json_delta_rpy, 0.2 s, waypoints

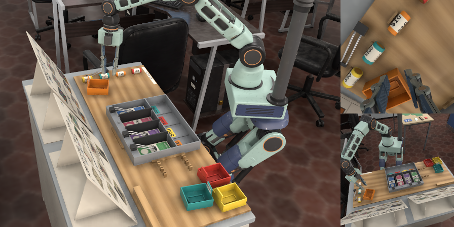R 629 -78 91, 3 19 -98, -99 17 0, 32. Base. Camera 453 1570 1103, -6 -80 -60, -100 2 7

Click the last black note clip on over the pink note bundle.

{"arm": {"position": {"x": 9.3, "y": -64.9, "z": -7.6}, "rotation": {"roll": 2.6, "pitch": -0.9, "yaw": -30.5}}, "base": {"forward": -0.5, "left": -0.3, "turn_left": 0.0}}
